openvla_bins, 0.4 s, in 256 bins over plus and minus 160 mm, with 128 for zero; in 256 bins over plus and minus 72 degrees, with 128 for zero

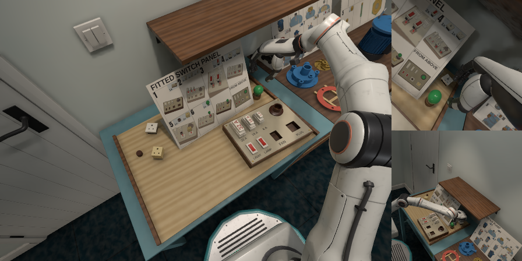R 303 -264 815, -1 45 89, -67 -66 32, 57, tips 21 27 177, 34 106 178, 9 106 178, -14 57 94, -31 56 84. Base. Camera 701, -9 -51 -85

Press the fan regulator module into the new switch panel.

102 114 163 129 125 127 107 128 128 128 128 128 128 128 128 128 128 128 128 128 128 128 128 128 128
